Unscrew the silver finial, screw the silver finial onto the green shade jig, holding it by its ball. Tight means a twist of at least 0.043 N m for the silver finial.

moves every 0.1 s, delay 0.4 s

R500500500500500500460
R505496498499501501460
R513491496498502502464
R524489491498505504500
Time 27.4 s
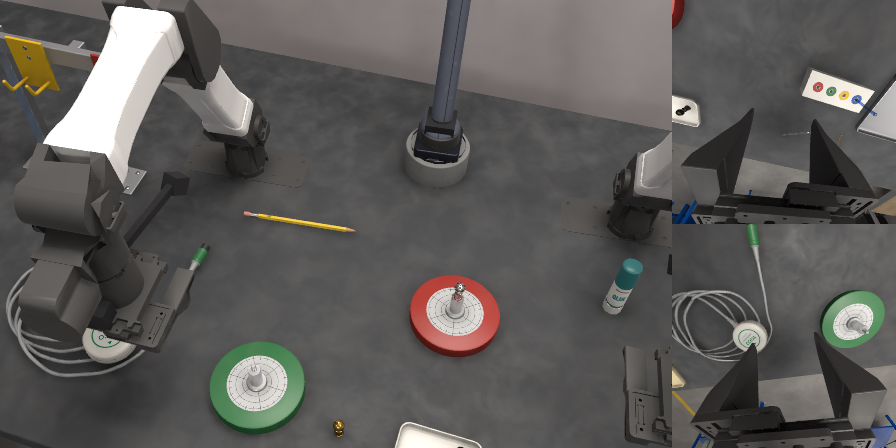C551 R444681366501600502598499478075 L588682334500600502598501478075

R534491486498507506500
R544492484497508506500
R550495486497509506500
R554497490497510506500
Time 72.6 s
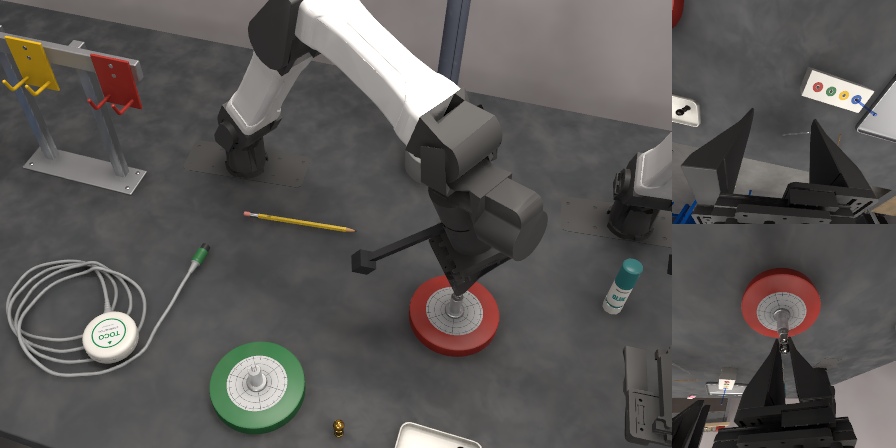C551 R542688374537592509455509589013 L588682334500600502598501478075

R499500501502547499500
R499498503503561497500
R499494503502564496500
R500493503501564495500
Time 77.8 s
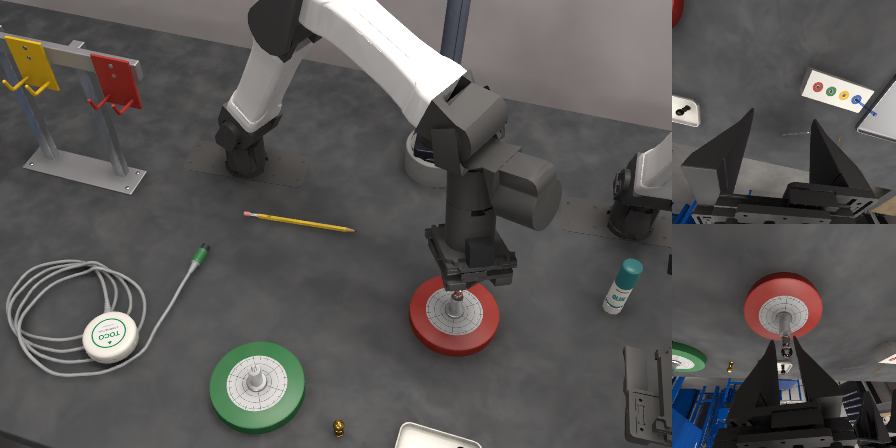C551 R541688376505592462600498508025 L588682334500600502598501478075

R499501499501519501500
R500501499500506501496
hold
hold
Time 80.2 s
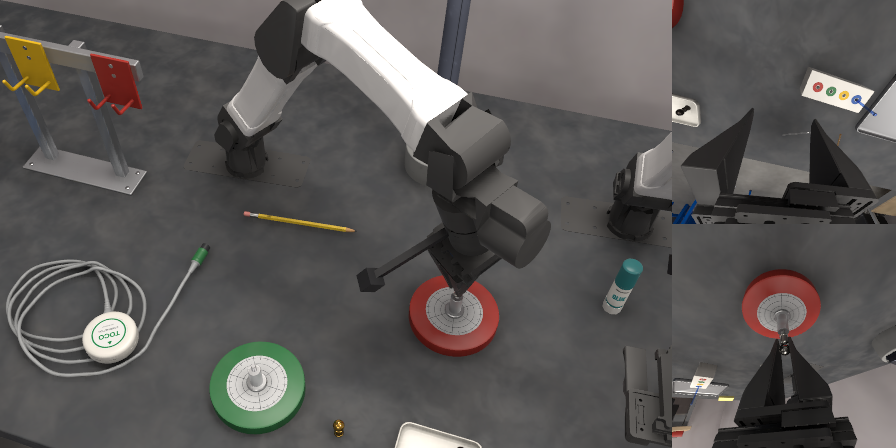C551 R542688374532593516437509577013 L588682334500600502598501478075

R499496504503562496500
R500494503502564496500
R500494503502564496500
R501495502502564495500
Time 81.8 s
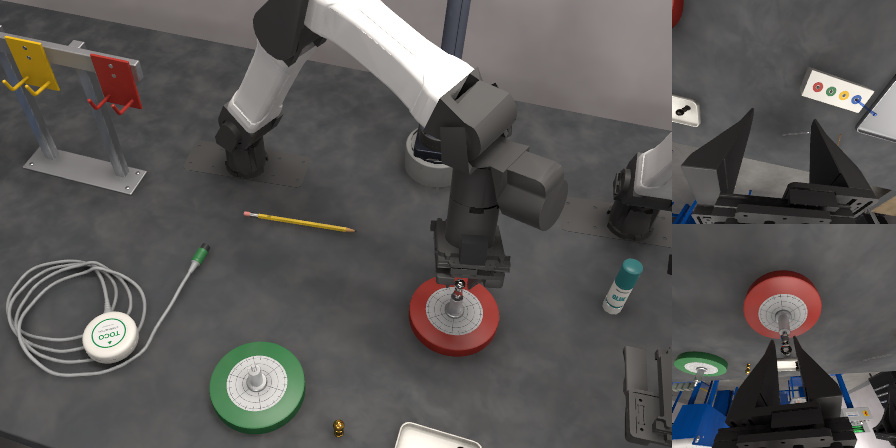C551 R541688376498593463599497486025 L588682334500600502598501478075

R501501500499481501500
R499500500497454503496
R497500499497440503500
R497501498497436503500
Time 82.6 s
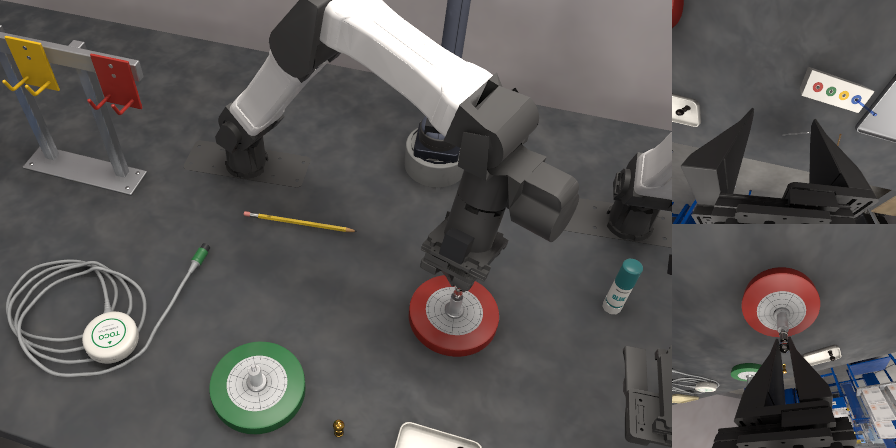C551 R541687375489593465591495459013 L588682334500600502598501478075

R499505500498434503500
R500507500499435504500
R500507501499436504500
R500507501499435504500
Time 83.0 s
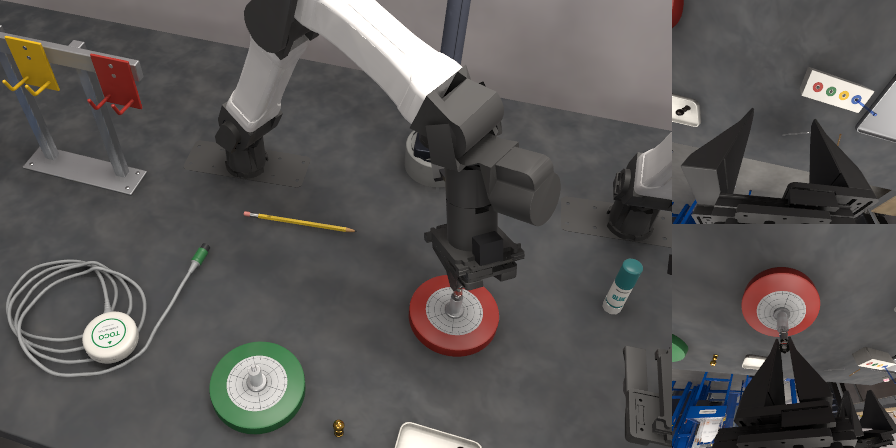C551 R541687375519591463589500545013 L588682334500600502598501478075

R500506501499435504500
R500505501499440504500
R500505501500460503500
R500504501501486501512
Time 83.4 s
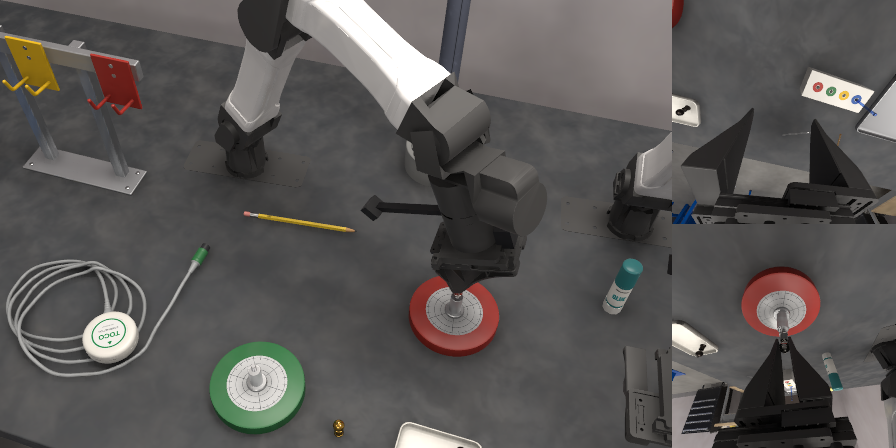C551 R542687374539591486521506598013 L588682334500600502598501478075

R500502502502520500500
R500501503502547499500
R498499503502562497500
R499495504502564496500
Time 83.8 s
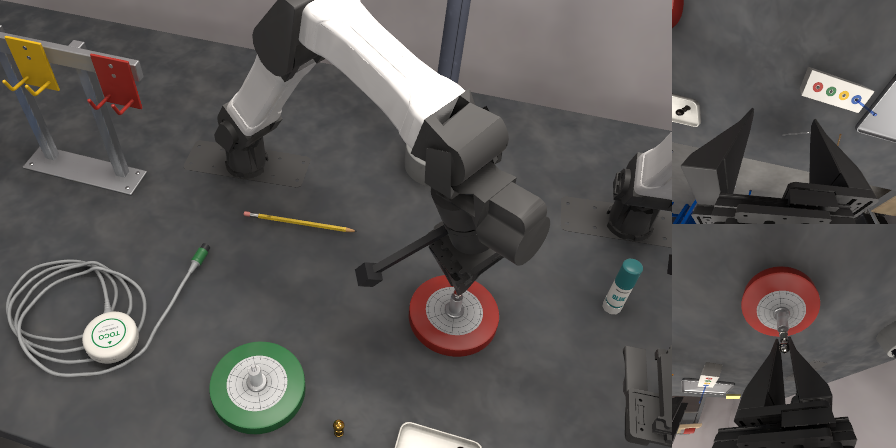C551 R542687374535593513447509584013 L588682334500600502598501478075

R501493502501564495500
R501494501501564495500
R502497501501564496500
R502500501502564497500
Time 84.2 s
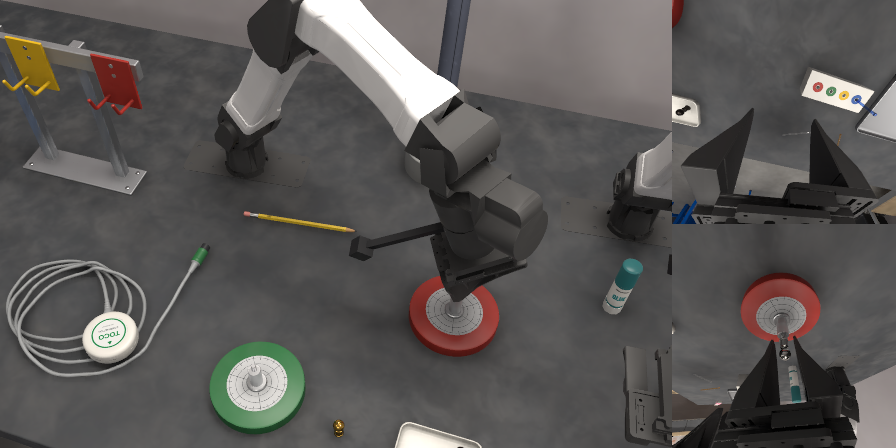C551 R541689375537593497494506600025 L588682334500600502598501478075

R503500501502565497500
R503500499502565497500
R503501499502565497500
R502502499502564498500
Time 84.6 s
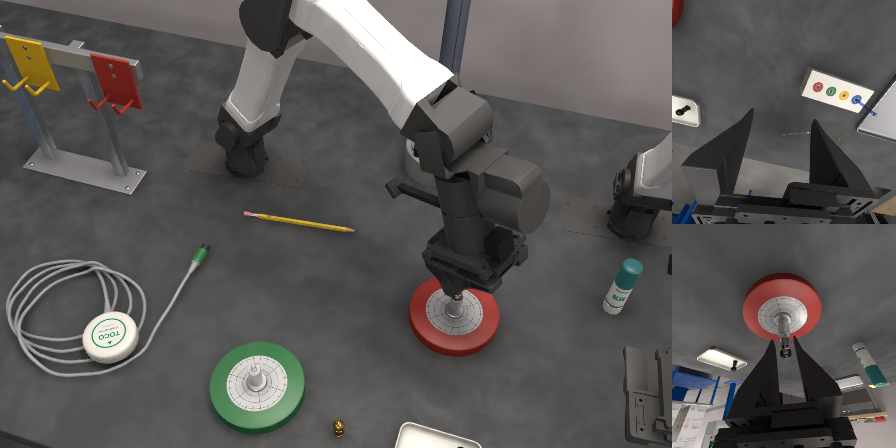C551 R541688375526592470573502568025 L588682334500600502598501478075

R501502499503564498500
R500502499503561498486
R500502499502541499500
R500502500501519501500
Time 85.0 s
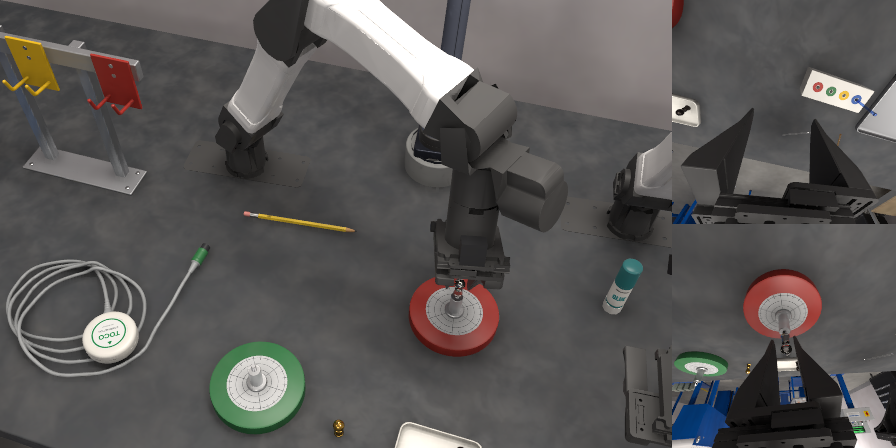C551 R541688376498593463599497485025 L588682334500600502598501478075

R500502499500505501496
hold
R500502499500501500500
hold
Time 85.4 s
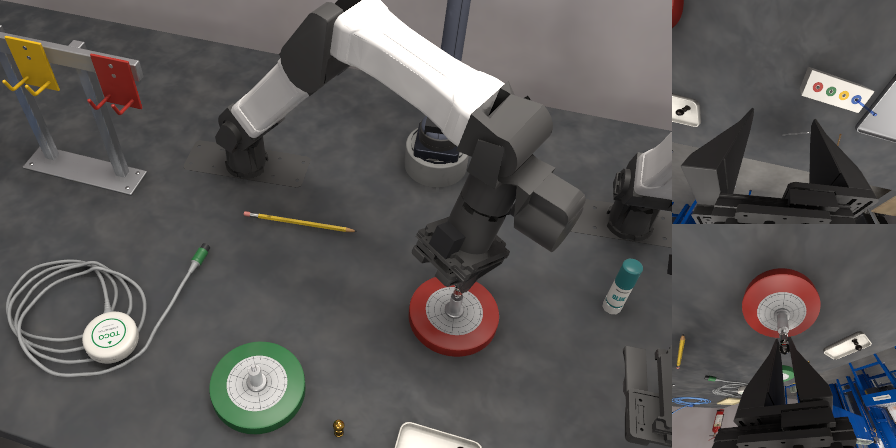C551 R542688376476594477561496421013 L588682334500600502598501478075

hold
R500500500498476501500
R500498500497451502500
R497499498496437503500
R497500497496436502500
R498500498496434502500
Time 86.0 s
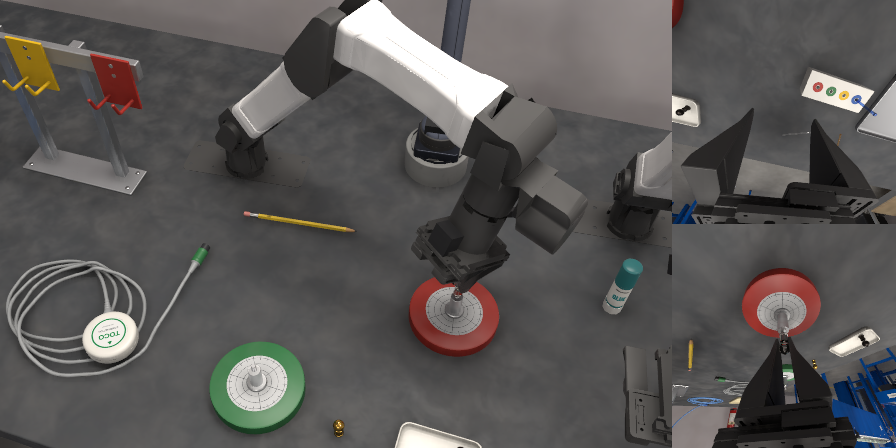C551 R542688376475594478558496418013 L588682334500600502598501478075

R498500499497435503500
R499501499497435503500
R499501499497435503500
R500503499497435503500
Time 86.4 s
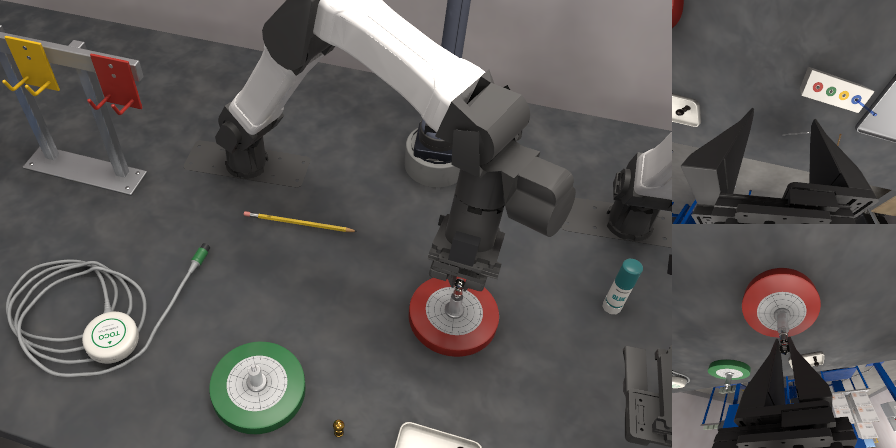C551 R541687375496592462598496480013 L588682334500600502598501478075

R500505499498436503500
R501505499498436503500
R501505499498436504500
R501504500498436504500
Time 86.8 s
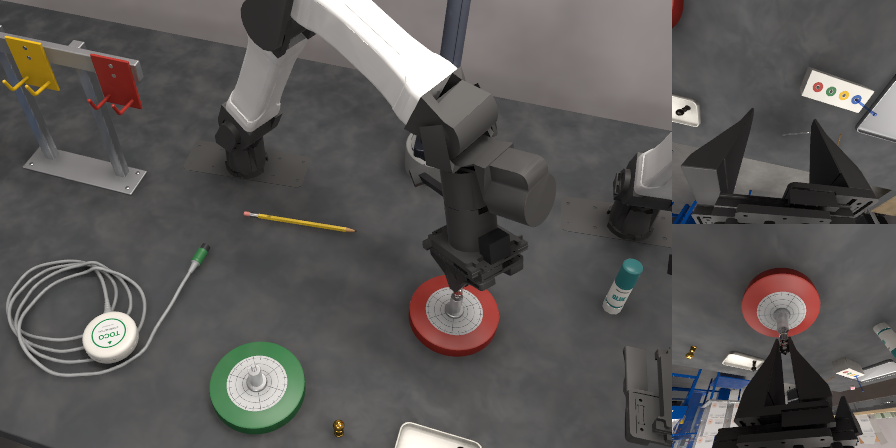C551 R541687374525591468577501564013 L588682334500600502598501478075

R501504500499440503500
R500503500500460502500
R500502501500486501512
R500501502501520499500
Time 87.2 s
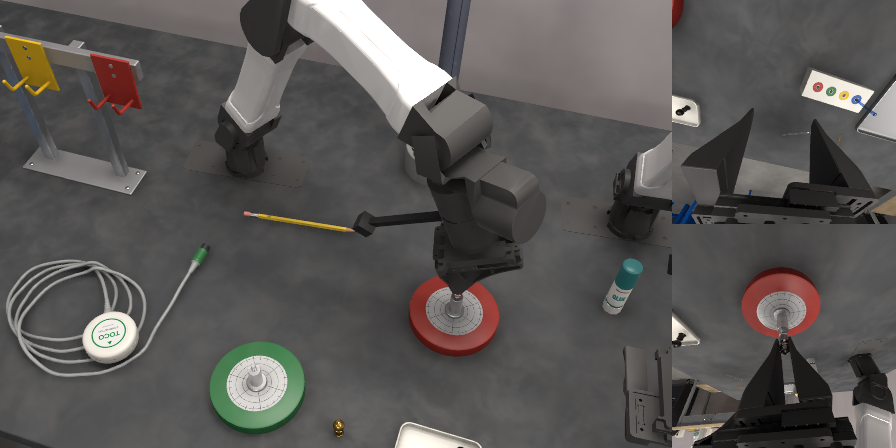C551 R542687374539592494499507600013 L588682334500600502598501478075

R499500502502547498500
R498498503503561497500
R500495503502564496500
R502494502501564495500
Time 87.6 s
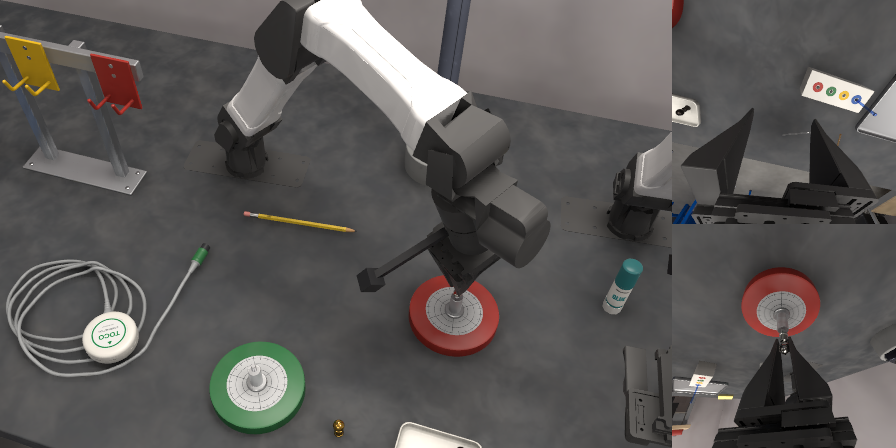C551 R542687374535593513445509583015 L588682334500600502598501478075

R502495502501564495500
R501497501502565496500
R501499501502564497500
R502499501502564497500
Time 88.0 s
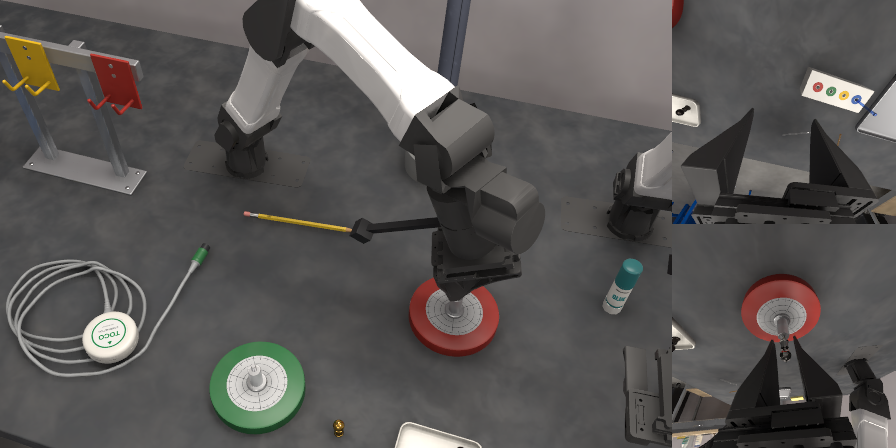C551 R541689375537592490515505599025 L588682334500600502598501478075

R505500499502564497500
R504502499502564497500
R502503499502565498500
R501502500503564498500
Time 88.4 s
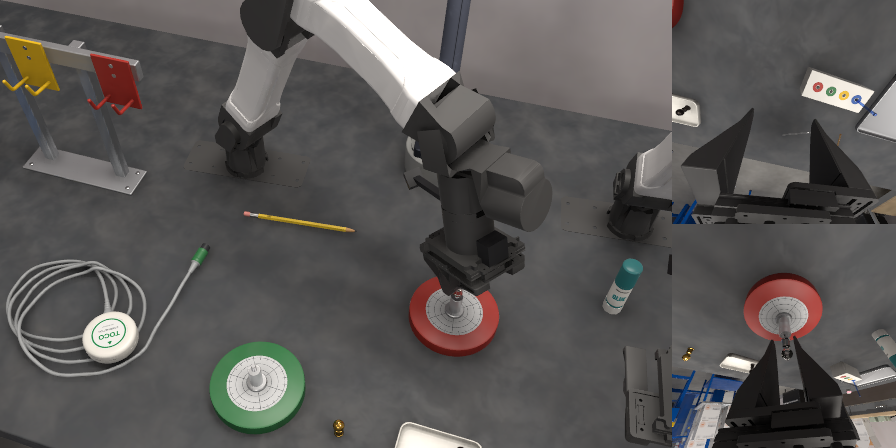C551 R541688376519592466587500550025 L588682334500600502598501478075

R500501498503561498493
R500501498502541499500
R500501499501515500492
R500499499499480501500
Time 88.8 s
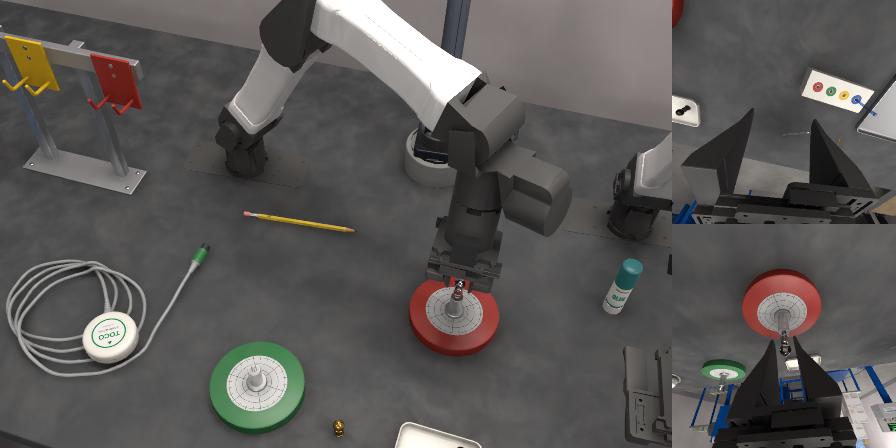C551 R542688376491593465593496464025 L588682334500600502598501478075

R501498500497454502496
R499498498496440502500
R498499497496435502500
R499500498496433502500
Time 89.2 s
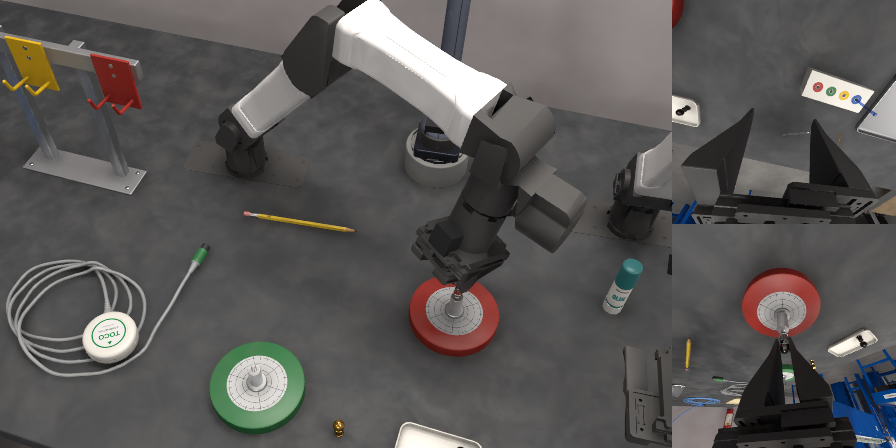C551 R541688376476594477559496420013 L588682334500600502598501478075

R499501499496435502500
R500501499496435502500
R500502499497435502500
R500504499498435503500
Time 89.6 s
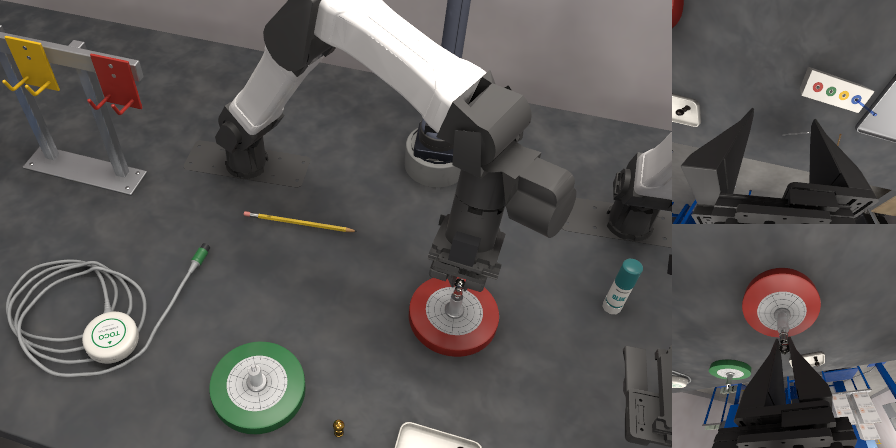C551 R541687375495593463598497480013 L588682334500600502598501478075

R500505499498436503500
R500505500498436503500
R501505500499436504500
R501504500499436504500
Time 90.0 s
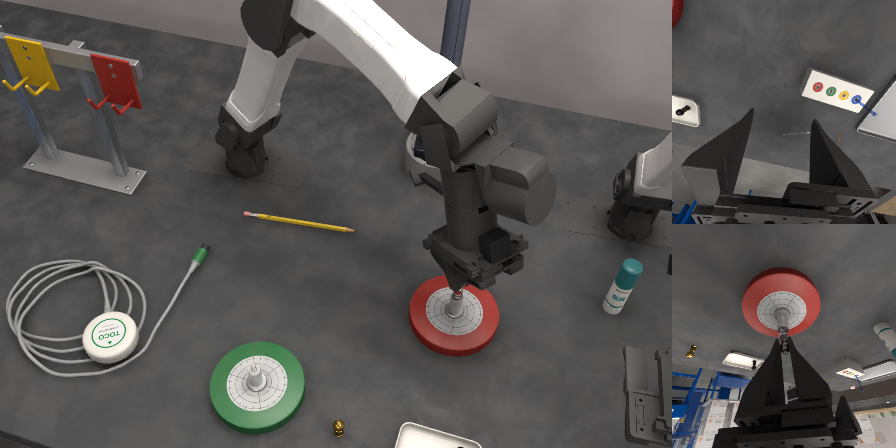C551 R541687374525591468577502564013 L588682334500600502598501478075

R500503500499439503500
R500503501499460502500
R500502501500487501512
R499501501502521499500
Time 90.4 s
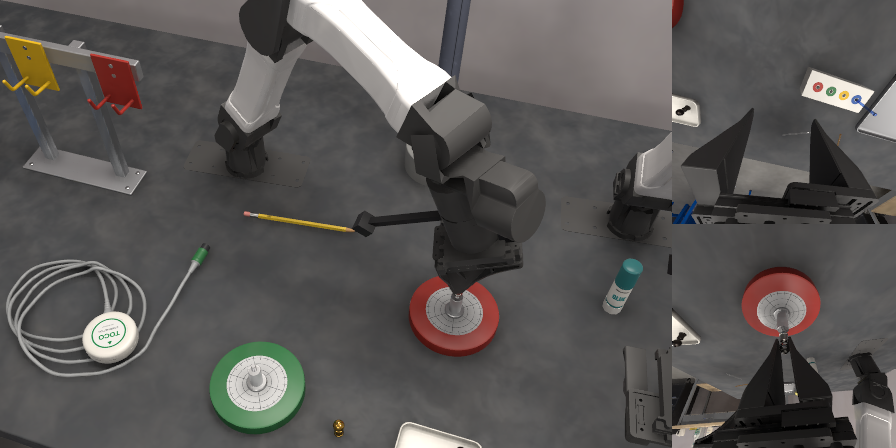C551 R542687374540592494499507600013 L588682334500600502598501478075

R499499502503547498500
R498498503503561497500
R500495503502564496500
R501494503501564496500
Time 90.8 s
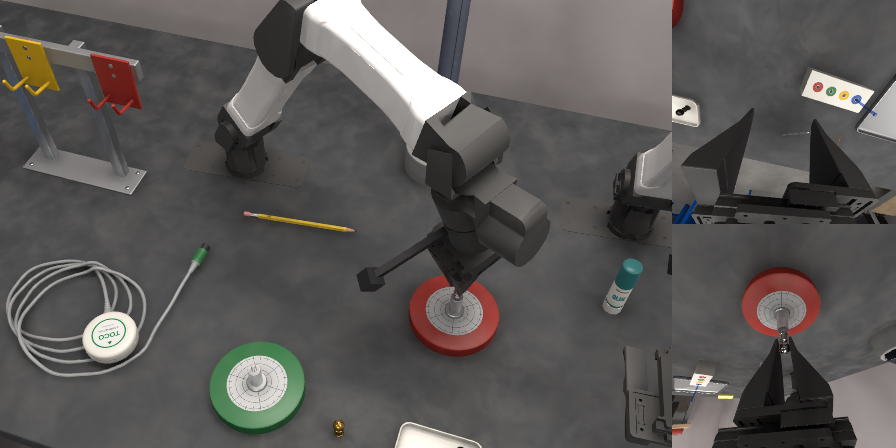C551 R542687374535593513445509583024 L588682334500600502598501478075

R502495502501563496500
R502497501502564496500
R502499501502564497500
R503499500502564497500
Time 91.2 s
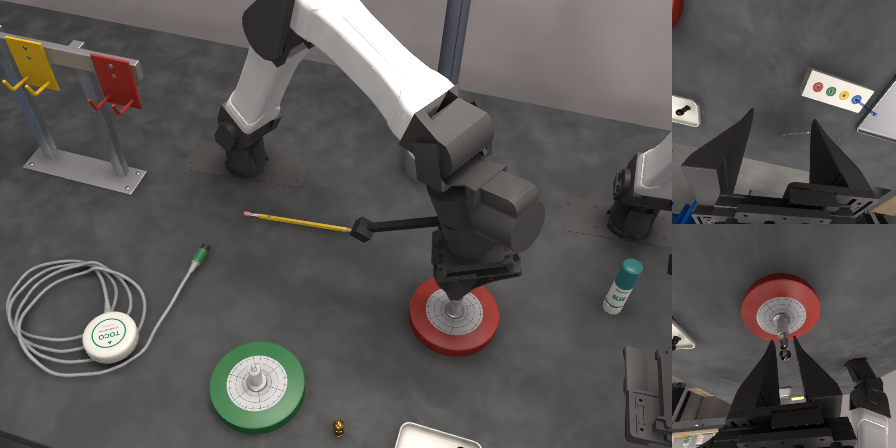C551 R541688375537592489516505599025 L588682334500600502598501478075

R504500499502564497500
R503502499502565497500
R502503499502565498500
R501502499503564498500
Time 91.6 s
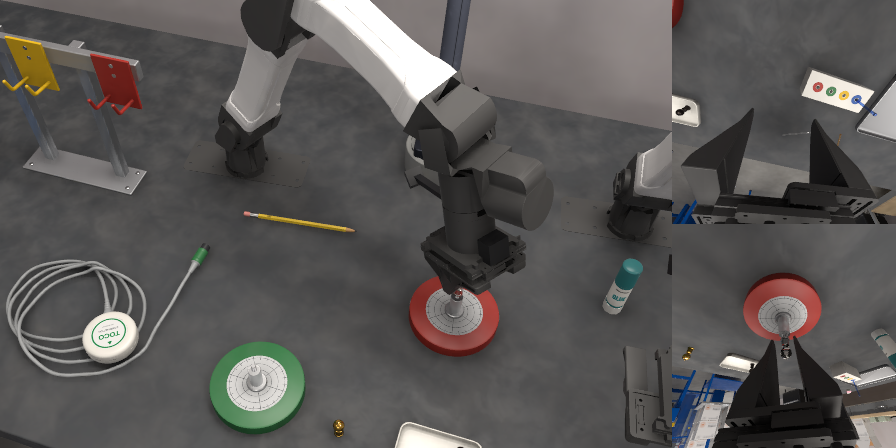C551 R541688376519592466587500550025 L588682334500600502598501478075

R500501498503560498486
R500501498502541499500
R500502499501519500500
R500502498500506501496
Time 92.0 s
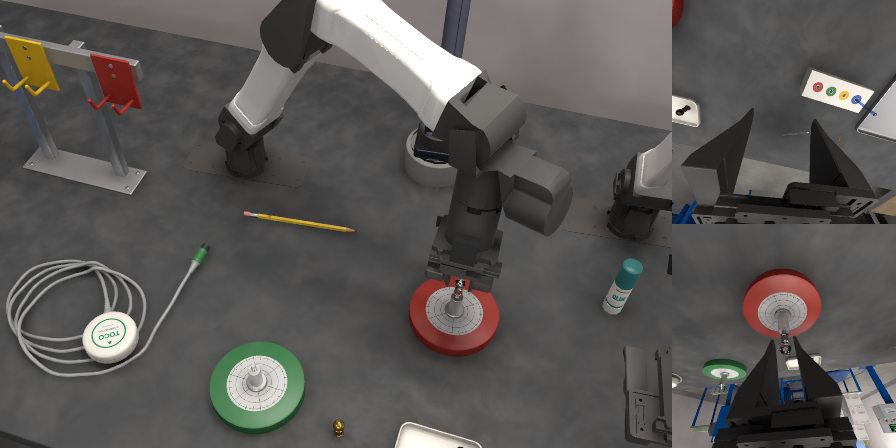C551 R542688376491593465593496464025 L588682334500600502598501478075

hold
R500502497
hold
hold
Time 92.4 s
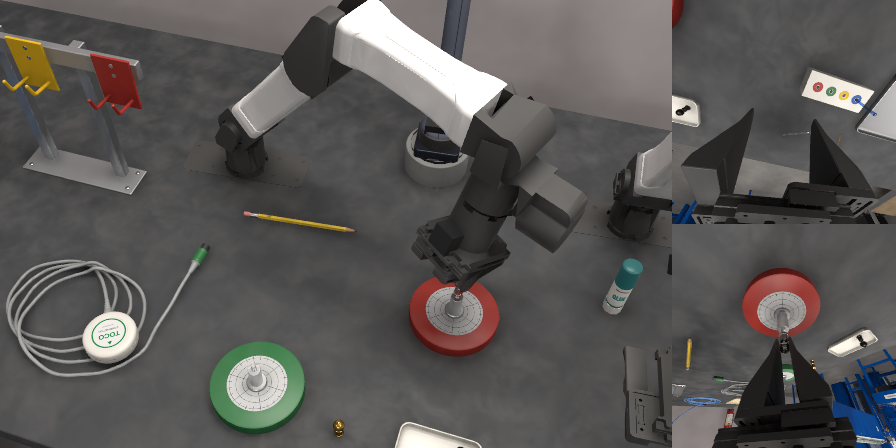C551 R542687376476594478558496419013 L588682334500600502598501478075

hold
R501501499498476501500
R501500500496451502500
R498501498496437502500
R497502497496435502500
R499502498497435502500
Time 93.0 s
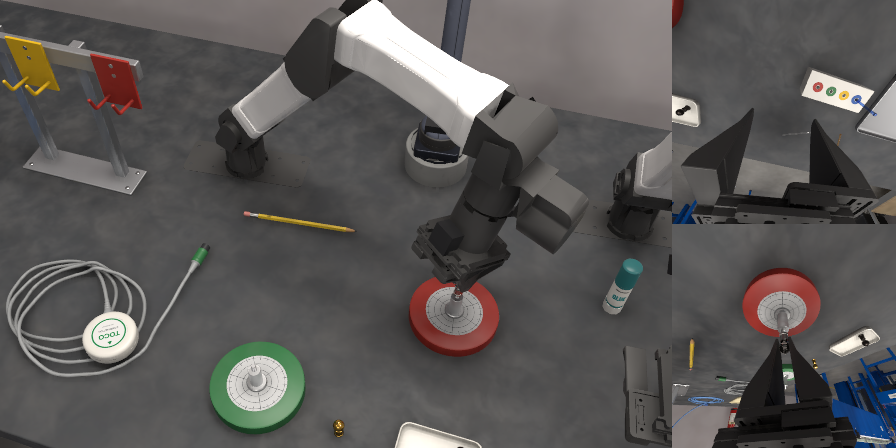C551 R542687376475594478557497418013 L588682334500600502598501478075

R499503498497435503500
R500504498497435503500
R500505498497435502500
R501506499498435503500
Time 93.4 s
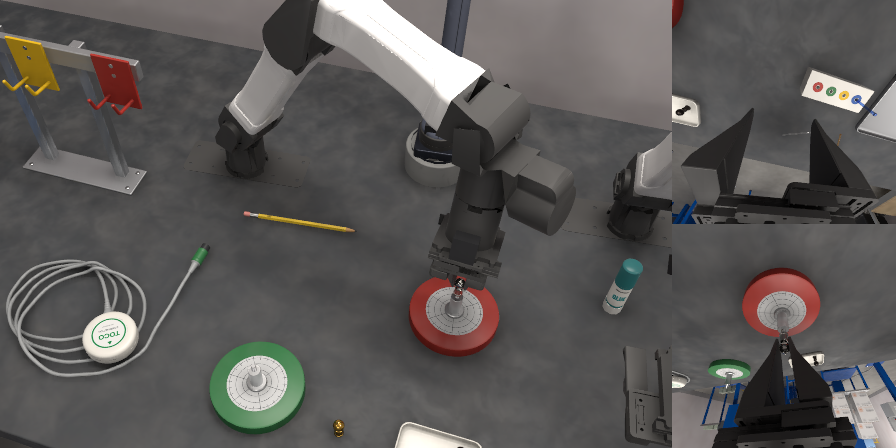C551 R541687375496593462598496480013 L588682334500600502598501478075

R501507499498435503500
R501506499498436503500
R501505499498435504500
R502503500498435504500
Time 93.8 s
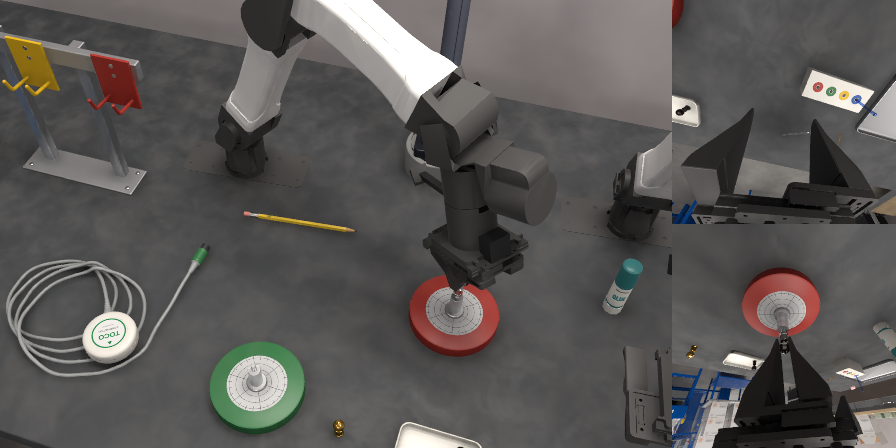C551 R541686374525591468577501564013 L588682334500600502598501478075

R501501500499436504500
R501499500499436503500
R501498500498439502500
R501499500499460501500
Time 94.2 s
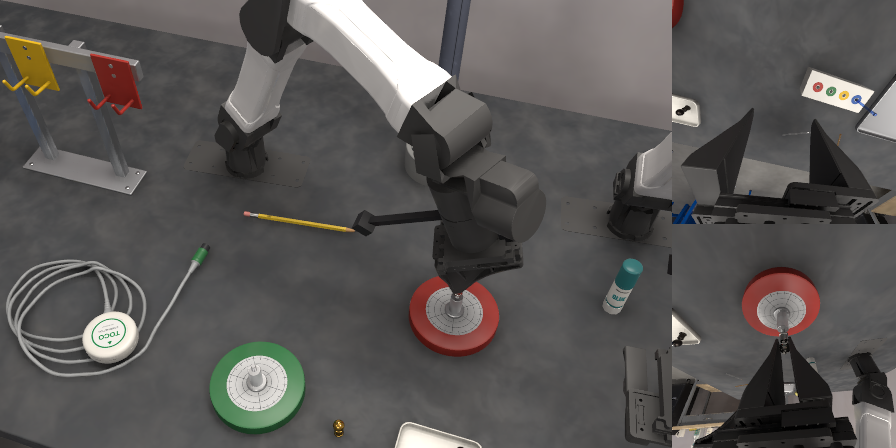C551 R542687374539592494498507600013 L588682334500600502598501478075

hold
hold
hold
R495491494498501499500
